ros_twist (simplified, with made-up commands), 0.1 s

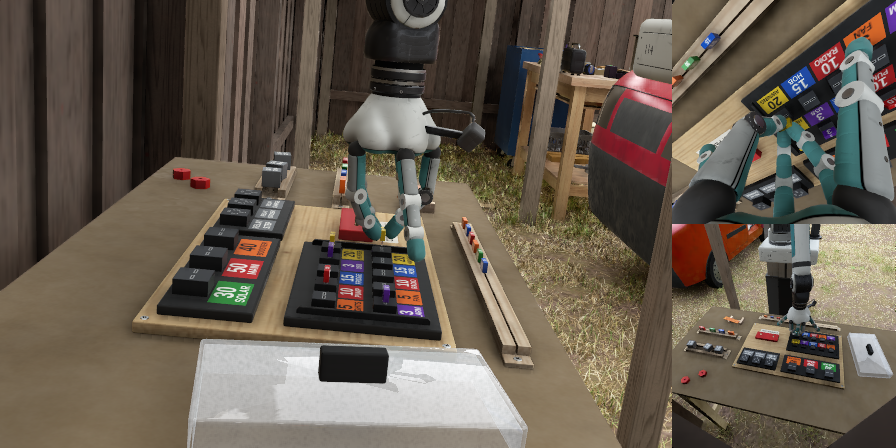R 516 163 919, 0 0 -100, 100 -4 0, 3, tips 0 -9 146, 98 -32 141, 7 8 147, -6 8 147, -100 -33 140. Base. Camera 592 1028 1153, -3 -96 -26, -100 0 8

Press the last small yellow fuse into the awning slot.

twist: {linear: {x: 0.000, y: 0.000, z: 0.000}, angular: {x: 0.00, y: 0.00, z: 0.00}}
gripper: {position: 0.000}
thumb: {thumb_x: 0.000, thumb_y: 0.000, thumb_z: 0.000}
index: {index_x: 0.000, index_y: 0.000, index_z: 0.000}
middle: {middle_x: 0.000, middle_y: 0.000, middle_z: 0.000}
ring: {ring_x: 0.000, ring_y: 0.000, ring_z: 0.000}
little: {little_x: 0.000, little_y: 0.000, little_z: 0.000}
cmd_vel: {linear: {x: 0.000, y: 0.000}, angular: {z: 0.00}}
